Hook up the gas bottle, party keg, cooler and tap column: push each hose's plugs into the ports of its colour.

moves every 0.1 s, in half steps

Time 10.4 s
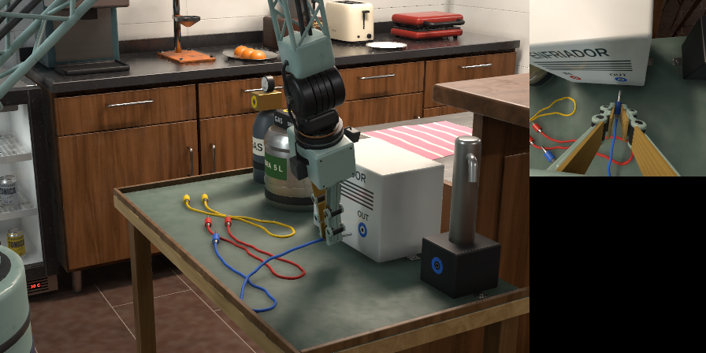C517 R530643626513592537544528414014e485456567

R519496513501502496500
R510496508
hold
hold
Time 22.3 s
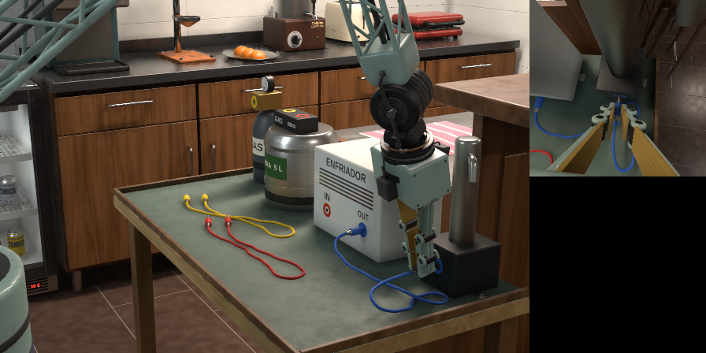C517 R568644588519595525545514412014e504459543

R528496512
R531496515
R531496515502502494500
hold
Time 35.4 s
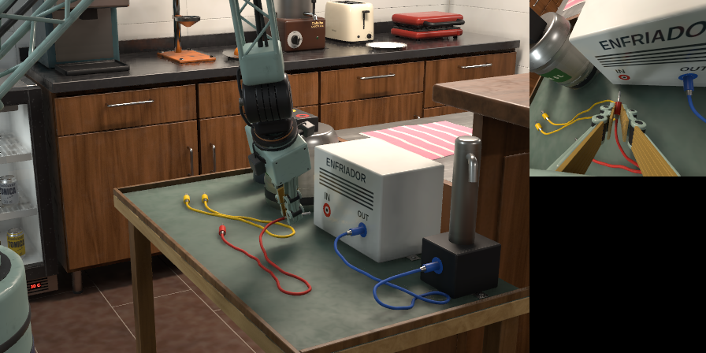C517 R511643656515584552545541421014e474460584

R525498513503510497500
R517498512
R508500507
hold
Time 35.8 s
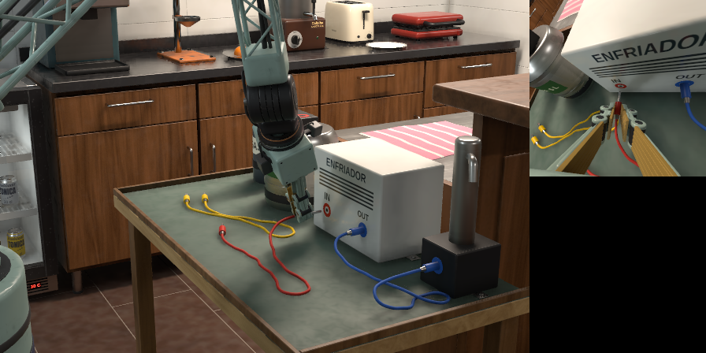C517 R515643658518583553542542419014e474461584

hold
hold
R506498502
R513496505
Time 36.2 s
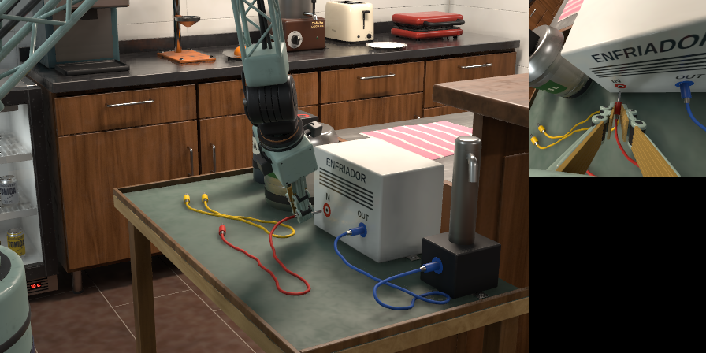C517 R516643658519583553542542420014e474462584

R518496508499502502500
R520498511
R521500512
R520500509501500498500
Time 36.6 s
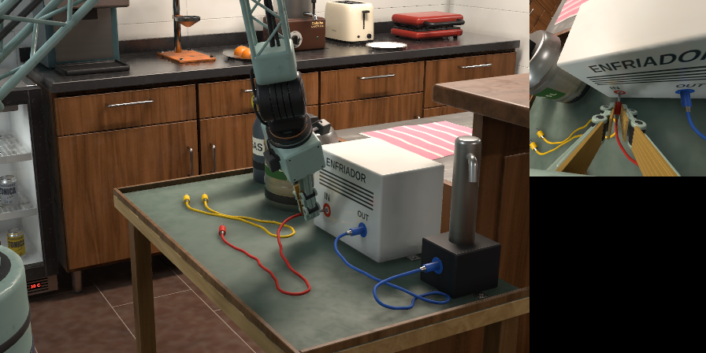C517 R520643660518583552541542419014e476462584

R522498510503500497500
R524498510503502497500
R527496513
R523496512502504494500
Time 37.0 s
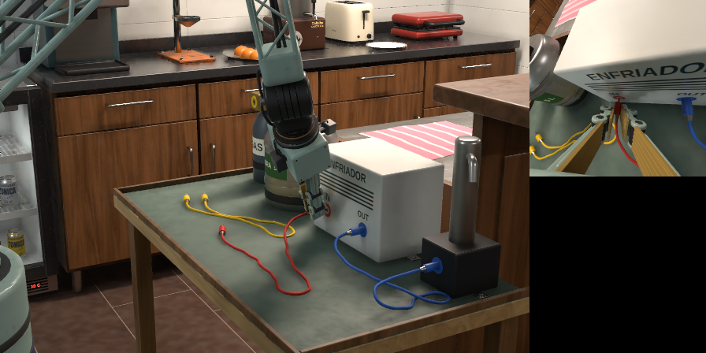C517 R523643661518583553542542419014e477464584

R523496512
R525494513
R525494513
hold
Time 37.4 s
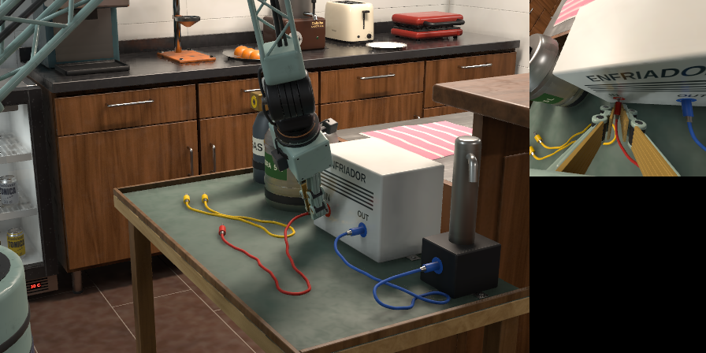C517 R523643662518584552542542419014e477464584

hold
R525494515
R525494515504504495500
hold
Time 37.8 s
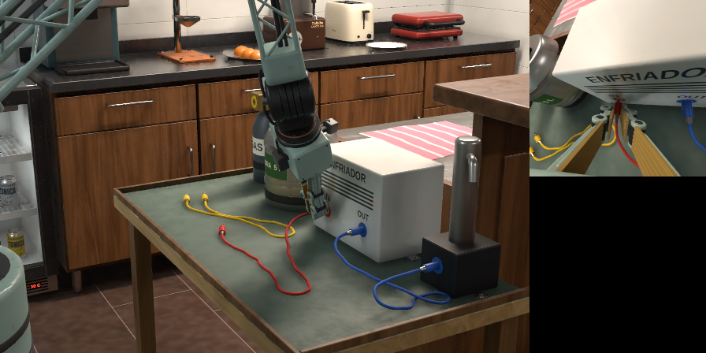C517 R524643662518583552542542419014e477464584

hold
hold
R521494512
hold
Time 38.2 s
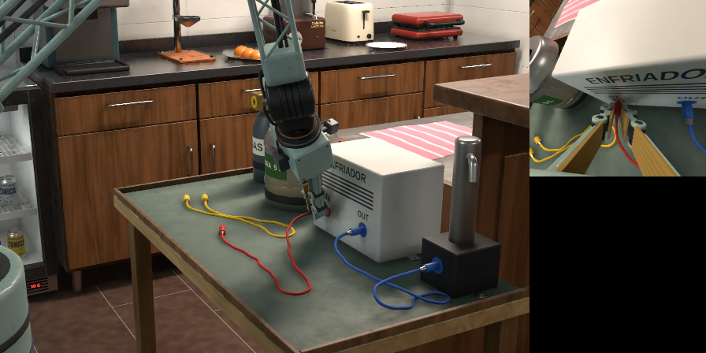C517 R524643662518583553542542419014e477464584

hold
R523496514
R525496515
R526496515
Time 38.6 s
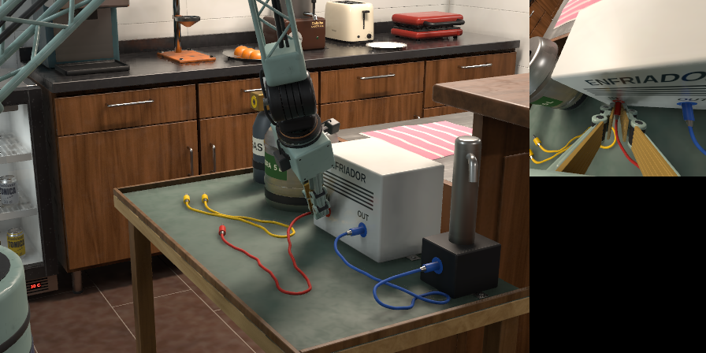C517 R525643663519583553542542419014e478464584

R525496515
hold
hold
R514496509503502497500
